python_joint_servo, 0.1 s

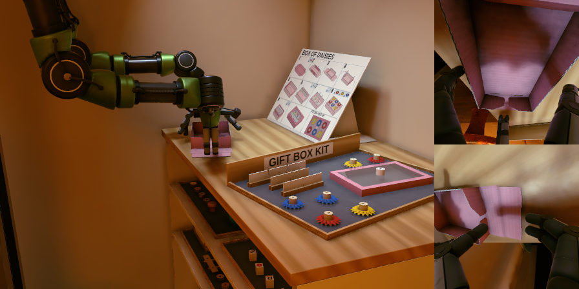R joints -5 4 80 64 -69 94, 523 -38 40, 11 39 -91, -25 -88 -41, 60, tips 0 -39 138, 12 37 138, -12 38 138. L joints -3 7 81 26 -53 163, 560 122 33, -8 -27 -96, 96 -27 0, 126, tips 0 100 130, 12 -74 142, -12 -91 138. Torso joints 720. Base. Camera 174 -1280 413, 27 92 -28, 96 -29 -3
right.servo_j([-0.083, 0.070, 1.392, 1.124, -1.199, 1.632])
right.gripper.move(0.060)
right.move_thumb(0.000, -0.039, 0.138)
right.move_index(0.012, 0.037, 0.138)
right.move_middle(-0.012, 0.038, 0.138)
left.servo_j([-0.047, 0.129, 1.417, 0.455, -0.930, 2.854])
left.gripper.move(0.126)
left.move_thumb(0.000, 0.100, 0.130)
left.move_index(0.012, -0.074, 0.142)
left.move_middle(-0.012, -0.091, 0.138)
torso.move(0.720)
base.move(0.000, 0.000, 0.000)

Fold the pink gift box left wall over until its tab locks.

right.move_index(0.012, 0.038, 0.139)
right.move_middle(-0.012, 0.038, 0.139)
left.move_thumb(0.000, 0.085, 0.140)
left.move_index(0.012, -0.060, 0.146)
left.move_middle(-0.012, -0.070, 0.147)
